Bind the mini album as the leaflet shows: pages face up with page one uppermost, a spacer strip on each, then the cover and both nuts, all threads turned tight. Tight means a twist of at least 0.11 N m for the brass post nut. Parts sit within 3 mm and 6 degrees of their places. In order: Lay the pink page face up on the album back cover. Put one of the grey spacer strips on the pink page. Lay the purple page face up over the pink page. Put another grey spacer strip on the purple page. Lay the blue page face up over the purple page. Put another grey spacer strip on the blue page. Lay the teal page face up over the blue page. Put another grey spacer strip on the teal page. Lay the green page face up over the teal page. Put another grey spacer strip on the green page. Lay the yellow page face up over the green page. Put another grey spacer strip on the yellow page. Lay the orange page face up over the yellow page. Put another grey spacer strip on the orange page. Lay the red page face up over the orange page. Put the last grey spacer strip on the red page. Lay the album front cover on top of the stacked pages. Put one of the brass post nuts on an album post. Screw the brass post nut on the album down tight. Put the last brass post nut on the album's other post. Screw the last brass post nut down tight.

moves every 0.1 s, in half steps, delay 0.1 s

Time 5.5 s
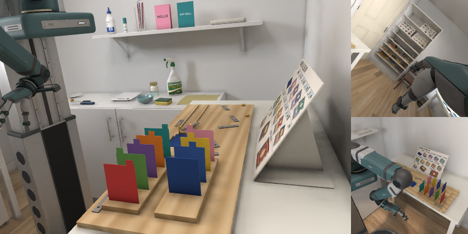C519 R364565451495588454482453413096t515488623i521606624m504606625e358469439

hold
B505500500
B519500500
B534500500
B541500500
B537500500
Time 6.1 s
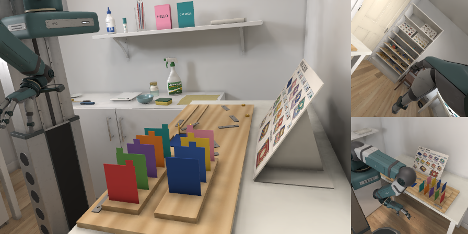C519 R372565446495588453482453413096t515488623i521606624m504606625e364469435

B524500500
hold
hold
hold
hold
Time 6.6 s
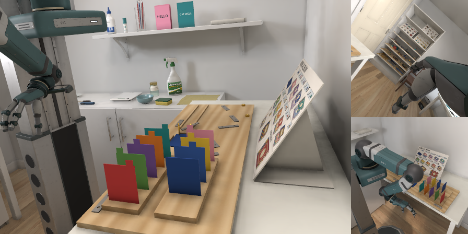C519 R379565442495588453482453413096t515488623i521606624m504606625e373469430

hold
hold
hold
hold
hold
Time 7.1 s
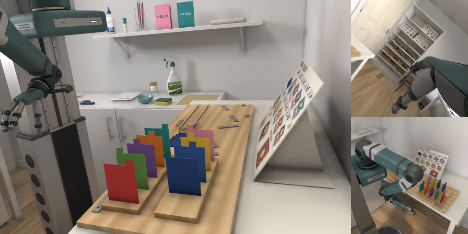C519 R379565442495588454482453413096t515488623i521606624m504606625e373469430

hold
Ri499500500m500493500
Ri497500500m500467494
Ri495500500m501445473
Rm502451457
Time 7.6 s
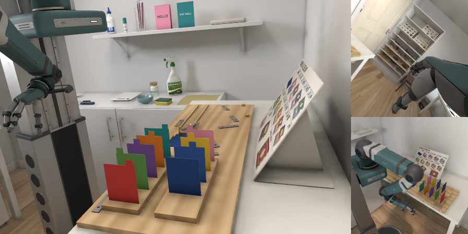C519 R379565442495588454482453413091t515488623i519606624m504582622e373469430

Ri497500500m502474462
hold
Rm500497492
Rm500500494
R503498498t500505501i500491501
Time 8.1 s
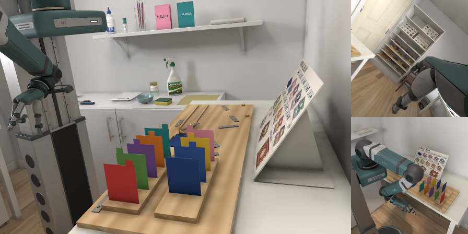C519 R379565442495588454482453413071t515488623i515605624m506543576e373469430

R512488486503492501500t500511501
R528476469505484504500t500506501i500495501
R546462452508476505500t500507501i500494501m500500499
R561452443510472506500t500501500i500498500m500499500
R572446441510470506500t500504501i500495501
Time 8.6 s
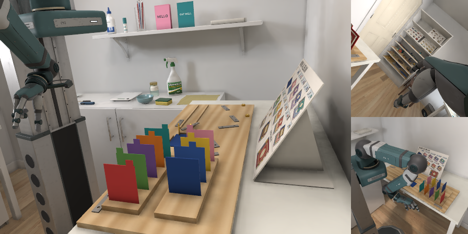C519 R386560435498590457494457410056t515498625i515594626m506544574e380459428

R577444445510468508500t500508501i500493501m500500497
R581446449510468508500t500500499i500502500m500501500
R586446453510470508500m500500501
R590448460509470507500t500496499
R593448465509470507500
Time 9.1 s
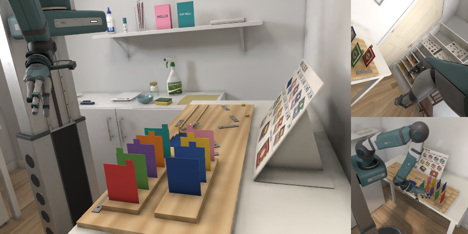C519 R407546421502594465522465409054t515500624i515594626m506544574e399426433

R596448471509470507500
R598448477507470508500
R599450483507472508500
R600452487507472508500
R603452492507472508500
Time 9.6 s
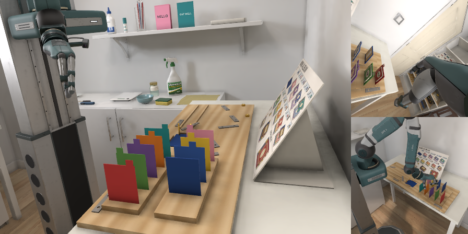C519 R431533415503596472547474416055t515499624i515595626m506543574e412403450

R603452497507472508500
R603452504505472509500
R603452509505474509500
R603454513505474509500
R602454519504474507500
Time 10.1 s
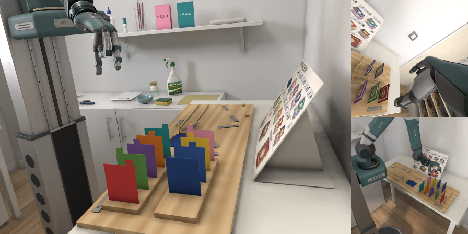C519 R457521415501597477568483429055t515499624i515595626m506543574e418391466

R601454526504474507500
R602454530502474508500
R599456534502474508500
R597456538502476508500
R596458540504476507500
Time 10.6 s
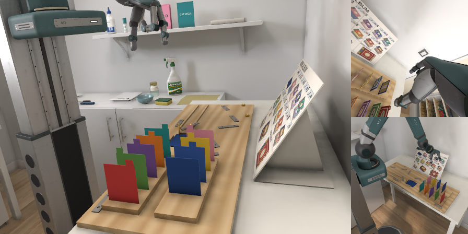C519 R482509421498598480584490446055t515499624i515595626m506543574e422386477

R595456546502476508500
R592458550502476508500
R586460551501478506500
R569468542501482506500
R552476532500486504500t500496500i500504499
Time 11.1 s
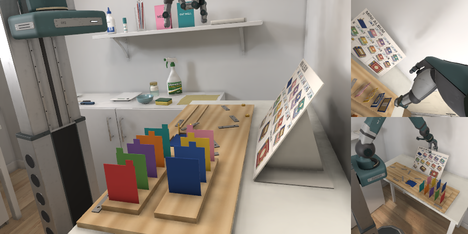C519 R504498433495598481594497465055t515499624i515595626m506543574e426385485

R527488519
R511496507i500503500
R502498503
hold
hold
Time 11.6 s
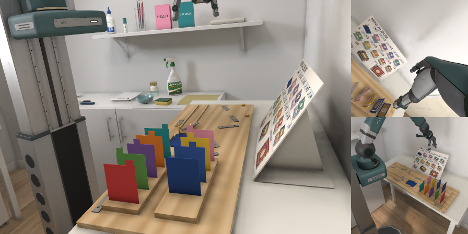C519 R509496436495598481595499469061t515495624i515599625m506543574e428385487

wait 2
R500502500
R500506500
R500514500e500514500
R500522500e498524501
R500532500e498534501
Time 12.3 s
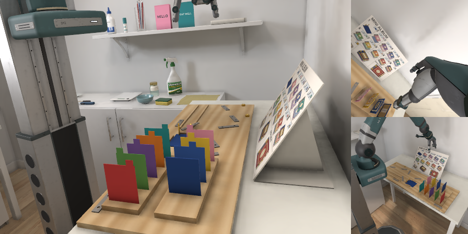C519 R509498436495598481595499469061t515495624i515599626m506543574e428388486

R500538500e500538500
R500548500e503544498
R500552500e505546497
R500548500e503544498
R500544500e500542500
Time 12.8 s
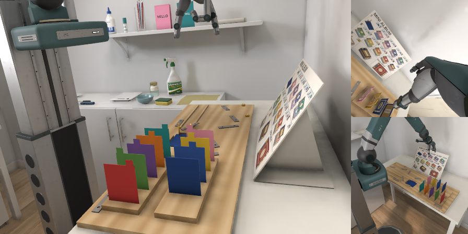C519 R509510436495598481595499469061t515495624i515599626m506543574e429399486

R500542500e500542500
R500540500e498542501
R500540500e498542501
R500544500e500544500
R500542500e500542500
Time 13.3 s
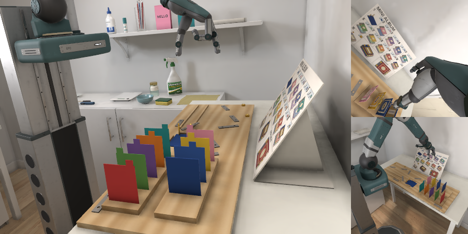C519 R509520436495598481595499469061t515495624i515599626m506543574e429408486

R500544500e500542500
R500542500e500542500
R498540501e498542501
R500542500e498542501
R500544500e500544500
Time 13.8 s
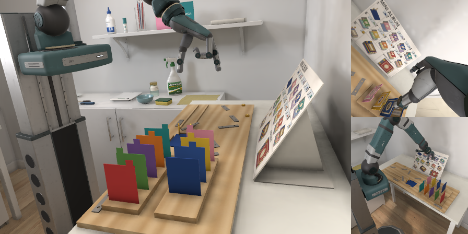C519 R509531436495598481595499469061t515495624i515599626m506543574e429419486

R500542500e500544500
R500542500e498542501
R500542500e500544500
R500544500e502544499
R500542500e500542500
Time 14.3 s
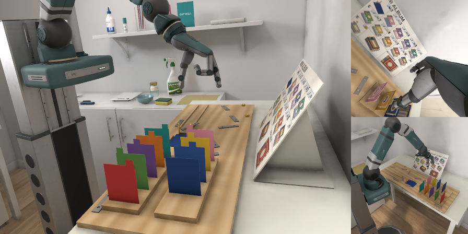C519 R509543436495598481595499469061t515495624i515599626m506543574e429433486

R500542500e500542500
R500540500e500542500
R500540500e500542500
R500542500e500542500
R500540500e498542501
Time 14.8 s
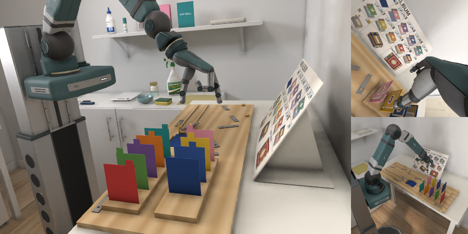C519 R509553436495598481595499469061t515495624i515599626m506543574e429441486

R500532500e495540503
R500520500e495528503
R500510500e497514502
hold
hold
